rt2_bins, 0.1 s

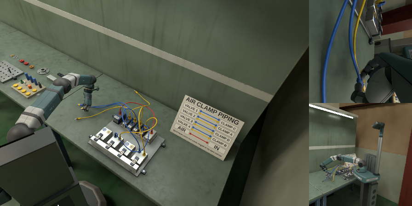R 394 -379 36, 15 50 -85, -97 25 -2, 2, tips 18 34 106, 19 57 107, 7 44 65. Base. Camera -699 -116 1156, 54 -48 -70, -60 -80 9

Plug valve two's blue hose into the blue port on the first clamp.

0 125 126 137 122 118 131 255 128 128 128 128 128 128 128 128 128 128 128 128
